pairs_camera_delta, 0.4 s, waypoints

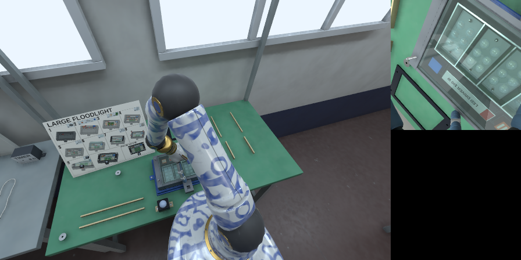R -28 144 818, 49 43 76, -82 53 22, 142, tips 0 -103 132, 91 53 132, -90 51 133. Base. Camera 1605, 0 -64 -77

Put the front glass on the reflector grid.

position x=+1 y=-20 z=-24 rotation rx=+0.1 ry=+0.2 rz=-0.1 grip=-1 thumb thumb_x=+0 thumb_y=+0 thumb_z=+0 index index_x=-2 index_y=-1 index_z=+1 middle middle_x=+0 middle_y=+0 middle_z=+0 | base forward=+0 left=+0 turn_left=+0.0
